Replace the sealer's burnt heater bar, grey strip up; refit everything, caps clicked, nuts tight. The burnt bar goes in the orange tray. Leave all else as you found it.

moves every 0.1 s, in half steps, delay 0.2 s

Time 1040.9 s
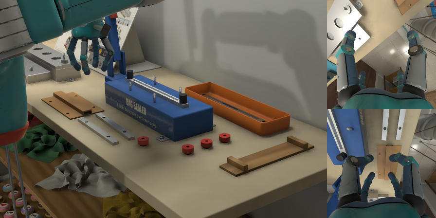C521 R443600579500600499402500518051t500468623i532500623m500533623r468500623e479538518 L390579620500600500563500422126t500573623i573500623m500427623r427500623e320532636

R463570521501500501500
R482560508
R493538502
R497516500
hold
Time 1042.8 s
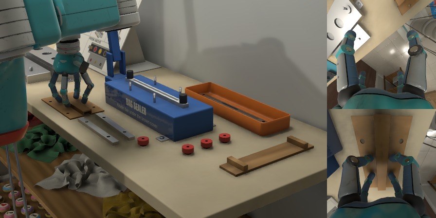C521 R434623584499600500402500518048t500469623i531500623m500531623r469500623e470552524 L390579620500600500563500422126t500573623i573500623m500427623r427500623e320532636

Rt500505500i495500500m500494500r505500500
Rt500505500i494500500m500494500r505500500
Rt500501500i500500499m500500499r505500500
Rt500504499i494500498m500494498r505500499
Rt500510495i485500493m500484493r514500494
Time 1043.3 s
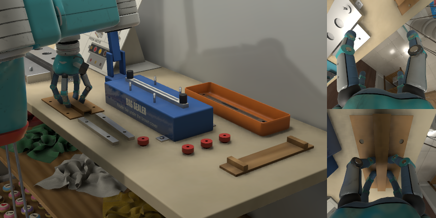C521 R434623584500600500402500518037t500475624i526500623m500526624r475500624e470552524 L390579620500600500563500422126t500573623i573500623m500427623r427500623e320532636

Rt500516492i476500488m500475488r521500489
Rt500517492i474500488m500474487r523500488
R497496500i476500489
R499486499m500476488
R499470499
R503444497
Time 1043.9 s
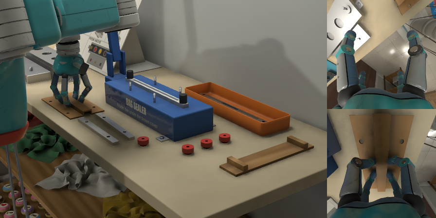C521 R434622584500600500402500518032t500478622i523500622m500523623r477500622e470552524 L390579620500600500563500422126t500573623i573500623m500427623r427500623e320532636

R507422493
R520410483
R536410471
R555430455
R570452442
